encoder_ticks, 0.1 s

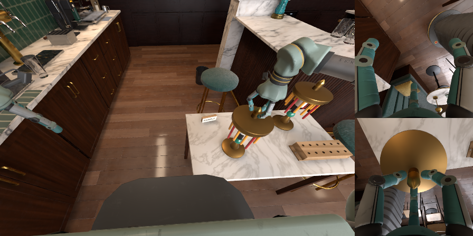R joints 104 62 -104 101 -117 105 -45, 473 -377 344, 0 0 -100, -64 -77 0, 35, tips 0 -26 147, 22 12 147, -22 13 147. L joints 137 78 -114 122 -117 131 -93, 334 399 461, 0 0 -100, 0 -100 0, 142, tips 0 82 147, 71 -41 147, -71 -41 147. Torso joints 467. Base. Camera 102 -4 759, 64 -4 -76, -6 -100 0
3231,2753,863,3200,713,3248,1531,35,0,-26,147,22,12,147,-22,13,147,3609,2931,754,3438,713,3535,995,142,0,82,147,71,-41,147,-71,-41,147,467,0,0,2048

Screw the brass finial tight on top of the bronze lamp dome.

3260,2749,823,3197,740,3222,1117,35,0,-25,147,22,12,146,-22,13,147,3609,2931,754,3438,713,3535,995,142,0,82,147,71,-41,147,-71,-41,147,467,0,0,2048
